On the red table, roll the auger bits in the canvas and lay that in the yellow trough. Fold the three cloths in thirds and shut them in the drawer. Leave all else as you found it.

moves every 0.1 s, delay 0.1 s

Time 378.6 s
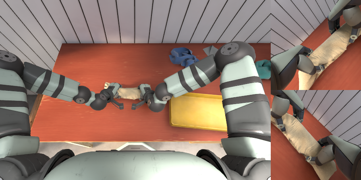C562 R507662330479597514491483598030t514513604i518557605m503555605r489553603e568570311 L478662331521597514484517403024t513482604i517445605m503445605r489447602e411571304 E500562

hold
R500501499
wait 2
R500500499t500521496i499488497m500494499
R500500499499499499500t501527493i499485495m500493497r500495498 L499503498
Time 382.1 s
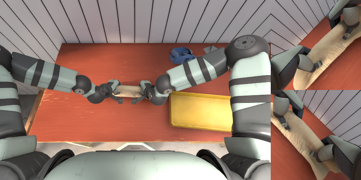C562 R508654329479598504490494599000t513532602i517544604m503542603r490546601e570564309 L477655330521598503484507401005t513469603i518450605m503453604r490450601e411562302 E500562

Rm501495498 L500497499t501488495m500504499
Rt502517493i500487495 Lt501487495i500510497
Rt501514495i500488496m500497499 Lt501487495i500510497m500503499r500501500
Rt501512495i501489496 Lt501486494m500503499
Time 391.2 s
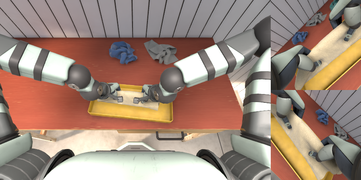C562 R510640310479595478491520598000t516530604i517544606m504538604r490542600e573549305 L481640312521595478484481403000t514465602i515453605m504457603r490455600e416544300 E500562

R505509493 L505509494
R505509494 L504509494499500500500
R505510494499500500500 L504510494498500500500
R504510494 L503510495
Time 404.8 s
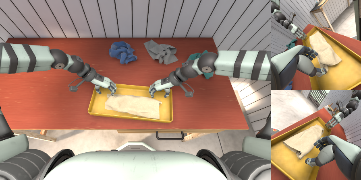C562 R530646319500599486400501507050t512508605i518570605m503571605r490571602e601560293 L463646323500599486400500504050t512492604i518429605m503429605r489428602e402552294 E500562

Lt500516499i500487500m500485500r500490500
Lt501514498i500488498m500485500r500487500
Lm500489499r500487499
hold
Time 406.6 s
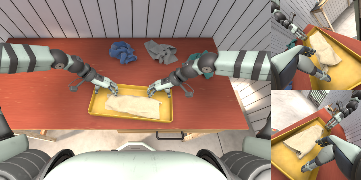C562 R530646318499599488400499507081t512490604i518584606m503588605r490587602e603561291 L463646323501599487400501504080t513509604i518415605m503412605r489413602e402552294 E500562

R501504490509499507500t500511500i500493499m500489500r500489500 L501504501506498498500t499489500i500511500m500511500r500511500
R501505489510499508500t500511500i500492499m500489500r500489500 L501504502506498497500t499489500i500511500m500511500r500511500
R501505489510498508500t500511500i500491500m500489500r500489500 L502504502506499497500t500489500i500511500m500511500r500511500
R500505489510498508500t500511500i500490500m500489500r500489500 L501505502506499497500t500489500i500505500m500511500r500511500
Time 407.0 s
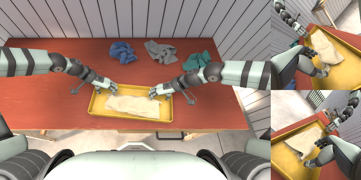C562 R529648315488599500401488505058t512504604i517574605m503574605r490574602e609565286 L464648325505600495400505502056t512496605i518430605m503425605r489426602e399554293 E500562

R500505489510499508500t500505500i500498500m500499500r500495500 L501505502507498497500t500495500i500505500m500505500r500505500e493510497
R500505489510499508500t501517498i500491499m500496499r500496500 L501505502507498497500t500496500m500505500r500505500e492511496
R501505489509499508500t500501500i500498500m500498500 L502504502507499497500t500497500m500504500
R501506489509498508500t500502500i500496500m500495500r500498500 L502505503506499497500t500496500
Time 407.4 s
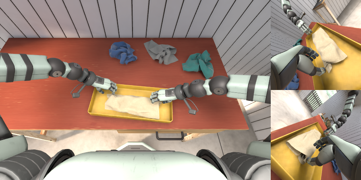C562 R529651312477596514403477500037t513517604i517565605m503568605r490566602e615570279 L464651326508600505400508501041t513489605i518436606m503434605r489434602e397558291 E500562

R501505490510498508500t501508499i500494500 L502505503506498497500t500495500i500504500m500501500
R500505490509499507500t502524494i500486498m500494499 L501505502506498497500t501484497i500510498m500504499
R500505491508499506500t500501500i500499500m500499500 L501504501505499497500t500498500i500501500m500501500
R500504493506499505500t499490501i500505500 L501503501504499498500t500503500i500497500m500500501
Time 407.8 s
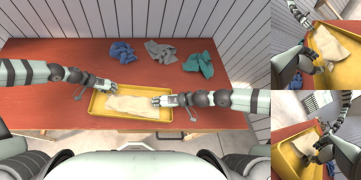C562 R529653308466590527406466494016t514530602i517555604m503562604r490564602e618575274 L465653328513598514401513499025t513478603i518442605m503438605r489436602e395561291 E500562

R500503495504499504500m500502501 L500502501503499499500i500494501m500498501
R500501497503500502500 L500500500502500499500m500499500
hold
R500499498500500500500
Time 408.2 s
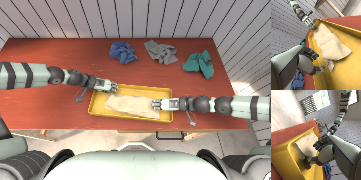C562 R529654307463587531407463492035t512515604i517563605m503564605r490564602e618577272 L466654329514597517401515499035t513485604i518437605m503436605r489436602e394562290 E500562

hold
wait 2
R499500499 L500500499
R499502499 L499501498500500498500
R499503499 L499501496501500496500
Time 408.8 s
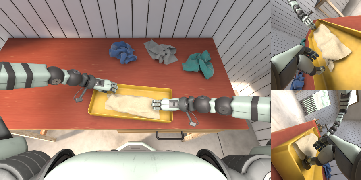C562 R529654307462588530407463492036t512515604i517563605m503564605r490564602e618577272 L466654329514597517401515499036t513485604i518437606m503436605r489436602e394562290 E500562

R500504498 L498502495501501495500
R499505497 L498502494500501495500
R499505498 L498502495500501494500
R500505498 L498503495500501494500
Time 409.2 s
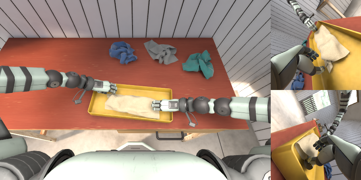C562 R529656306463588530407463492036t512515604i517563605m503564605r490564602e618578273 L465655327521596517402522500036t513485604i518437606m503436605r489436602e392565288 E500562

R500505498 L498503495501501494500
R499506498 L498503494501501495500
R498505498 L498502494501501495500
R498504498 L498502495500501494500
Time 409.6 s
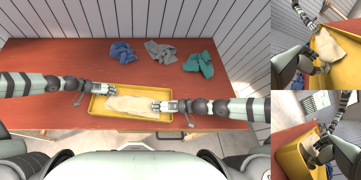C562 R528658306463588530407463492036t512515604i517563605m503564605r490564602e617579275 L465656325529594518404529502036t513485604i518437606m503436605r489436602e390569286 E500562

R497504498 L498503494500501494500
R495503498 L500503495500501494500
R495501499 L502503495500501495500
R495500499 L503502496500501496500
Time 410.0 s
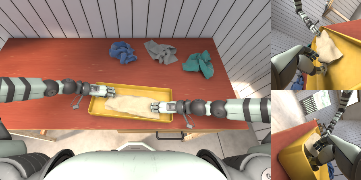C562 R527660306463588530407463492036t512515604i517563605m503564605r490564602e616580276 L465657323537591517407537503036t513485604i518437606m503436605r489436602e389572285 E500562

R496500499i500500501 L504501497
R497500499 L506500498500500499500
R498500499 L507499498500500499500
R498500499 L507500499
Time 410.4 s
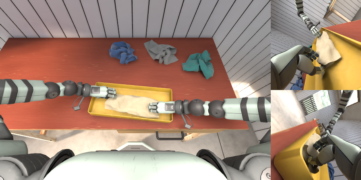C562 R525660306462588530407463492036t512515604i517564606m503564605r490564602e615580277 L467658323540590517408540504036t513485604i518437606m503436605r489436602e389573286 E500562

R497500499i501500500 L506500499
L505500499
hold
hold
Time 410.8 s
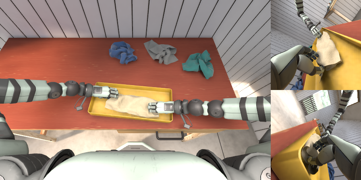C562 R525660306462588530407463492036t512515604i518563606m503564605r490564602e615581278 L469658323540590517409540504036t513485604i518437606m503436605r489436602e390574287 E500562

hold
R499500499t500502501i500497500m500498500r500498500 Lt500498500i500503500m500502500r500502500
R499499499t500504501i500494500m500495500r500495500 Lt500495500i500506500m500505500r500505500
Rt500505501m500495500
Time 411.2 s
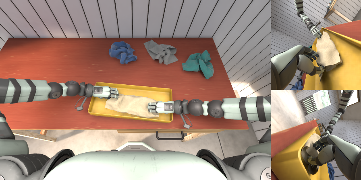C562 R524660306462588530407463492033t512516605i518562606m503562605r490562602e615581278 L469658322541590517409540504032t513483604i518439606m503438605r489438602e390574287 E500562

R500499499t500505500i500493500m500495500r500495500 Lt500496500i500506500m500505500r500505500
R501499499t500506500i500493500m500495500r500495500 Lt500496500i500506500m500505500r500505500
R501499499t500506500i500492500m500495500r500495500 Li500506500m500505500r500505500
R501499499t500506500i500491499m500495500r500495500 L501499499t500496500i500506500m500505500r500505500
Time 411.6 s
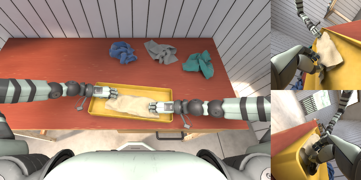C562 R524659306462588530407463492021t512523605i518557606m503555605r490556602e615580278 L469658323541590517409540504020t513478604i518447606m503445605r489444602e390574287 E500562

Rt500505500i500490499m500495500r500495500 Lt500496500i500506500m500505500r500505500
R500499500t500506500i500490499m500494500r500495500 L500498499t500496500i500506500m500505500r500505500
Rt500506500i500491499m500494500r500495500 L500498500t500496500i500506500m500505500r500505500
R501500500t500506500i500490499m500494500r500495500 L500498500t500496500i500507499m500505500r500505500
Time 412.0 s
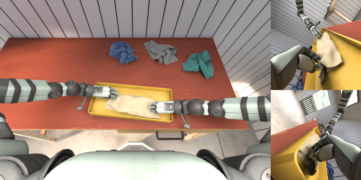C562 R524658306462588530407463492008t512529605i518550607m503549606r490550602e615580277 L469658323541590517409540504010t513474604i518453606m503450605r489450602e390574287 E500562

R501500499t500506499i500490498m500494499r500495500 Lt500496500i500507499m500505500r500505500
R501500499t500507499i500490497m500494499r500495500 L500498499t500495500i500506499m500505500r500505500
R500500499t500507500i500492498m500494500r500495500 Lt500495500i500505499m500505500r500505500
Rm500495500r500495500 L500498499t500495500m500505500r500505500
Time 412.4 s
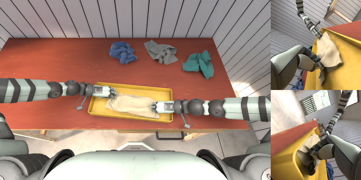C562 R524658306462588530407463492000t512533606i519544606m503544606r490544602e616580277 L469657323541590517409540504001t513471605i518459605m503456606r489456602e390573287 E500562

Rt501503499i499496499r500495500 Lt500494500m500506500r500506500
Rt502522492i498488495m501492496r500495500 Lt500496499m500501499
Rt505537482i496480490m501488493 Lt502480492i498511495m501505497
Rt507546472i495474485m502485491 Lt504465482i497519490m501509494
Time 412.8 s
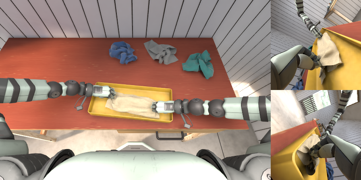C562 R524658306462588530407463492000t512535606i520543606m504541606r490539602e616580277 L469657323540590517409540504000t512470605i518460605m503460605r489461602e390573287 E500562

Lt507457473i496524485m501512493
Rt507544472 Lt507459474
hold
hold
hold
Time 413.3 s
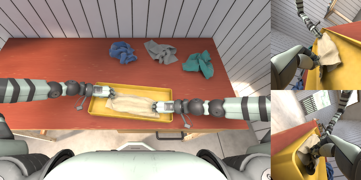C562 R524658306463588530407463492000t511537605i519543606m502541606r490538602e616580277 L469657323540590517409540504000t511466604i518459605m504464603r489462602e390573287 E500562

hold
R500499499e501502498 L500498499
R500497499 L500496498
R500494499 L500494497
R500491499t506536479i496478488m502487493 L500493497
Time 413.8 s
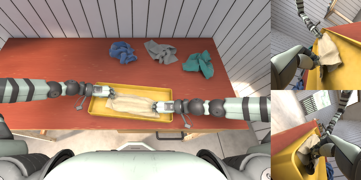C562 R524657305463588530407463492000t511539605i519542606m502542606r490538602e616580276 L469656322540590517409540504000t511466604i518459605m504464603r489462602e390572286 E500562

R500490498500500500500t506535480 L500493497
R500490498t506534481i496479489m502487493 L500493497
R500491498t505526488i497483492m502489494 L500493497
R500491499t504521491i497486494m501491495 L500492497
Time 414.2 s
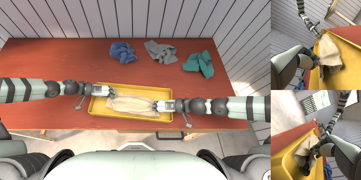C562 R524653305463588530407463492000t511539605i519542606m502542607r490538602e617577274 L469653321540590517409540504000t511466604i518459605m504465603r489462602e389570285 E500562

R500492499 L500492497
R500492499 L500493497
R500494498t504522491 L500495498
R500495499m502491495 L500496498
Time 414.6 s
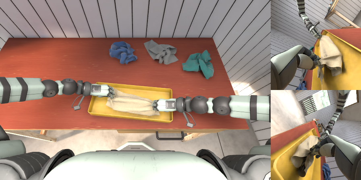C562 R524650305463588530407463492000t511539605i519542605m502542607r490538602e618576273 L469650321541590517409540504000t511465604i518459605m504465603r489462602e388569284 E500562

hold
Ri497486494
hold
hold
Ri498485493m503490495
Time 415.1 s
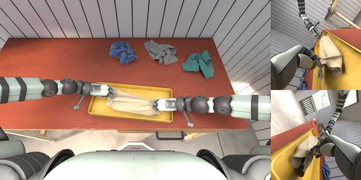C562 R524650305463588530407463492000t510539604i517542606m501542607r490538602e618576273 L469650321541590517409541504000t511465604i518459605m504465603r489462602e388569283 E500562

Ri499485493
hold
hold
hold
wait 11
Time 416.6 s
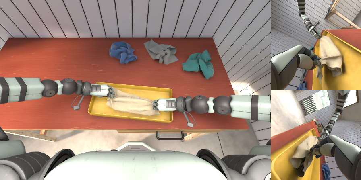C562 R524650305463588530407463492000t510539605i519542605m501542607r490538602e618576273 L469650321541590517409541504000t511465604i518459605m504465603r489462602e388569283 E500562

hold
hold
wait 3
R500498498499500500500 L500499498
R499497497 L500498496
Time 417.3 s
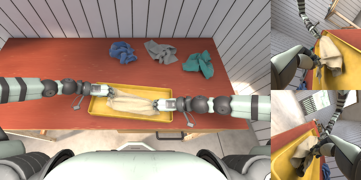C562 R524650305463588529407463492000t510539605i519542605m501542607r490538602e618576273 L469650320541590517409541504000t511465604i518459605m504465603r489462602e388569283 E500562

R498495497498500500500 L501496495
R497495497497500500500 L501496494499500500500
R496494496497500500500 L501496493
R496494496497500500500 L501496493499500500500
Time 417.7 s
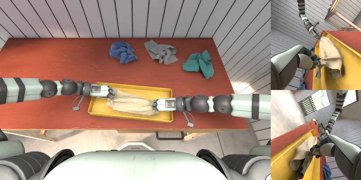C562 R523648304463589526407463493000t510539605i519542605m501542607r490538602e618575274 L469649318541590516409541504000t511465604i518459605m504465602r489462602e387568282 E500562

R496495496497500500500 L501496493499500500500
R496496495497500500500 L501497492498500500500
R497496495497500500500 L501497492
R497496494497500500500 L501497492499500500500
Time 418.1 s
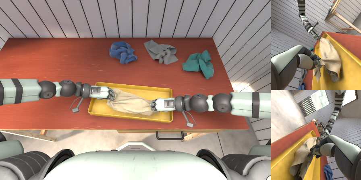C562 R522646302463590522407463495000t510539605i519542605m501542607r490538602e618574274 L470648316541590514409541503000t511465604i518459605m504465602r489462602e386567281 E500562

R497497493497500500500 L501497493499500500500
R498498493497500500500 L501498493
R498499493497500500500 L501498492499500500500
R498499492497500500500 L500498491499500500500e497501496
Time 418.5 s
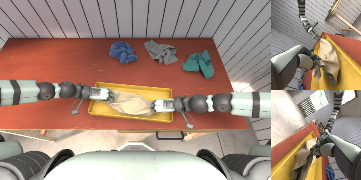C562 R521646300463591518407463497000t510539605i519542605m501542607r490538602e617574275 L470647313541590513409541502000t511465604i518459605m504465602r489462602e385567280 E500562

R498499491497500500500e500500501 L500499492499500500500e497504496
R498500492497500500500e499504500 L500499492499500500500
R499501492496500500500 L500499492499500500500
R499500491497500500500 L500498492499500500500
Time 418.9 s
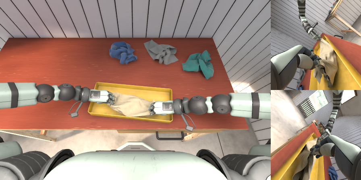C562 R520646297463592514407462499000t510539605i519542605m501542607r490538602e617575275 L470647310541591512409541501000t511465604i518459605m504465602r489462602e384568278 E500562

R499501491497500500500 L501499492
R498501491497500500500 L501499492499500500500
R498500491497500500500 L500499492
R499500492497500500500 L500499493499500500500
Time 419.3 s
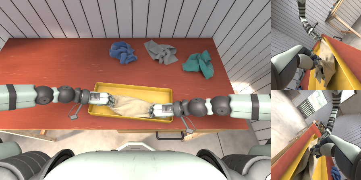C562 R519647293463592510407462500000t510539605i519542605m501542607r490538602e617575275 L471647307541591511409541501000t511465604i518459605m504465602r489462602e383568276 E500562

R500500494 L500499495
R500500496499500500500 L500499496499500500500
R500500497
hold
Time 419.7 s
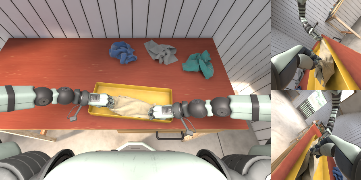C562 R519647292463592508407462501000t510539605i519542605m501542607r490538602e617575275 L471647306541591510409541500000t511465604i518459605m504465602r489462602e383568276 E500562

hold
hold
Rt504518493i498489495m503493496r500502500
Rt503502498i500502499m502503498r500507500
Rt502483501i500516501m501518500r499520501
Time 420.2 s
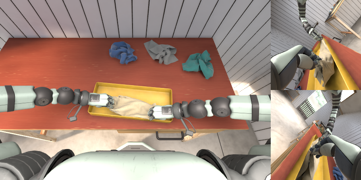C562 R519647292463592508407462501000t511539605i520542605m503543607r490540602e617575275 L471647306541591510409541500000t511465604i518459605m504465602r489462602e383568276 E500562

Rt502481500i498519500m501518498r499520500
Rt502474500i497520499r500514500
Rt500486499i498510499m501508498r501509499
Ri499504500m500504500
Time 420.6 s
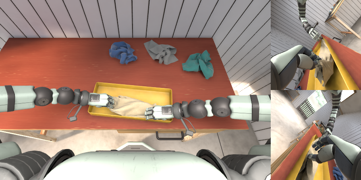C562 R519647292463592508407462501032t513517604i518563605m504561605r489559602e617575275 L471647306541591510409541500000t511465604i518459605m504465602r489462602e383568276 E500562

Rt500499500m500502500
Rr500502500
Ri500499500
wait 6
R503496500
R506491502
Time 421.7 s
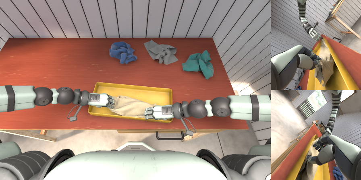C562 R519647292463592508407463501034t513516604i517563605m504563605r490563602e618575274 L471647306541591510409541500000t511465604i518459605m504465602r489462602e383568276 E500562

R510488505499500499500
R512487507499500497500
R512490511498500494500
R511494512498500492500
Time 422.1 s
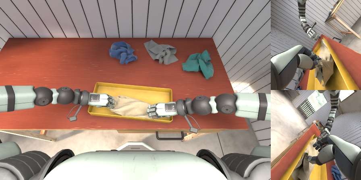C562 R523642294465593507406465502034t513516604i517563605m504563605r490563602e619571271 L471647306541591510409541500000t511465604i518458605m504465602r489462602e383568276 E500562

R510498513497500492500
R509499513497500492500
R509499513498500492500
R509500514499500491500
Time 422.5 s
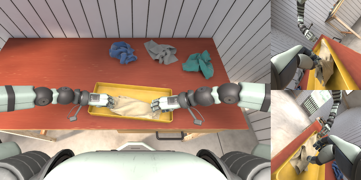C562 R528642300476597503403476503034t513516604i517563605m504563605r490563602e618566274 L471647306541591510409541500000t511465604i518458605m504465602r489462602e383568276 E500562

R509501515499501491500
R509502516500501492500
R509504517501500492500
R508505517502500492500
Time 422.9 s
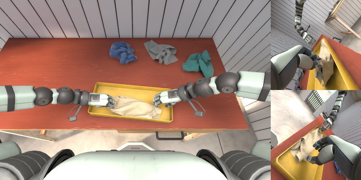C562 R532643307488599502401488504034t513516604i517563605m504563605r490563602e614562279 L471647306541591510409541500000t511465604i518458605m504465602r489462602e383568276 E500562

R507505517503500493500
R506505515503500494500
R505504511502500496500
R504502508502500497500
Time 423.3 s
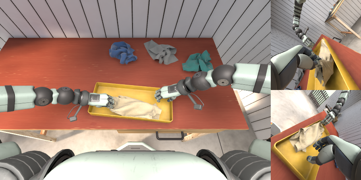C562 R535645314498600506400498503034t513516604i517563605m504563605r490563602e611560283 L471647306541591510409541500000t511465604i518458605m504465602r489462602e383568276 E500562

R502501503
hold
hold
hold
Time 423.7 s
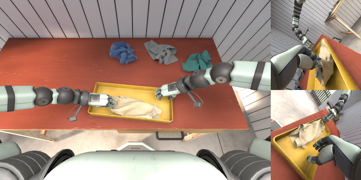C562 R536645315500600507400499503034t513516604i517563605m504563605r490563602e611560283 L471647306541591510409541500000t511465604i518458605m504465602r489462602e383568276 E500562

R498500498500501502500t500496500i500504500m500503500r500504500
R496500496501502504500t500493500i500507500m500507500r500507500
R493500494501502507500t500490500i500510500m500510500r500510500
R491500493501502508500t500488500i500511500m500511500r500511500
R490501493501502509500t500488500i500511500m500511500r500511500
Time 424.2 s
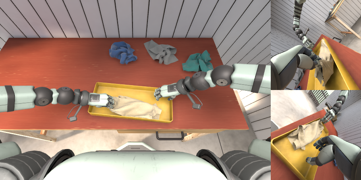C562 R533646314493599508400492506049t513509604i517571605m503571605r490571602e613563281 L471647306541591510409541500000t511465604i518458605m504465602r489462602e383568276 E500562

R490501494502503509500t500488500i500511500m500511500r500511500
R490501494502503510500t500489499i500508500m500511500r500511500
R490501493502502510500i500507500r500507500
R490501492502502509500
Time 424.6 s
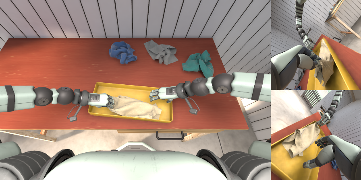C562 R529646312480597511403479509077t513495604i518584605m503584605r490585602e615568279 L471647306541591510409541500000t511465604i518458605m504465602r489462602e383568276 E500562

R489501493501503509500
R489501493501503510500
R490502493501502510500e502515496
R490504493502502508500e500517498
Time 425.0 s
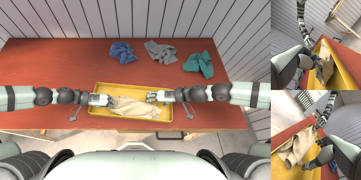C562 R524647309468594513407466512081t513492604i518586605m503587605r490587602e616573277 L471647306541591510409541500000t511465604i518458605m504465602r489462602e383568276 E500562

R490505495502502507500
R491507496
R493507498500500502500
R496505499
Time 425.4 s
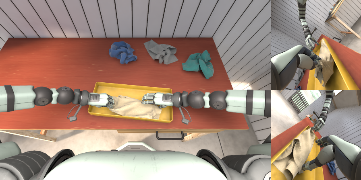C562 R520649308460591516410458513081t513492604i518586605m503587605r490587602e615577278 L471646306541591510409541500000t511465604i518458605m504465602r489462602e382567276 E500562

hold
hold
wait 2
R500501499
R500502499
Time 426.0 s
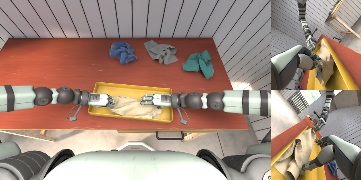C562 R519650308460590515410458513081t513492604i518586605m503587605r490587602e615577279 L471646306541591510409541500000t511465604i518458605m504465602r489462602e383567276 E500562

R500502499
R500502499
R500502499
R500502499
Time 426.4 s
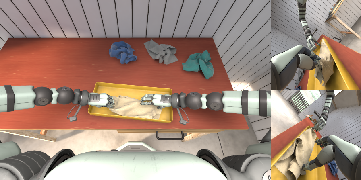C562 R519651308460590515410458513081t513492604i518586605m503587605r490587602e614578279 L471646306541591510409541500000t511465604i518458605m504465602r489462602e383567276 E500562

R500502499
R500502499
R500502499
R500502499
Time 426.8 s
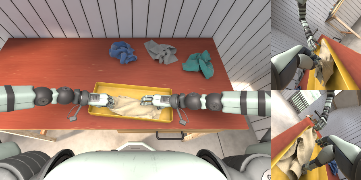C562 R519652308460590515410458513081t513492604i518586605m503587605r490587602e614579280 L471646306541591510409541500000t511465604i518458605m504465602r489462602e383567276 E500562

R500502499
R501502498
R500499499
R500499499
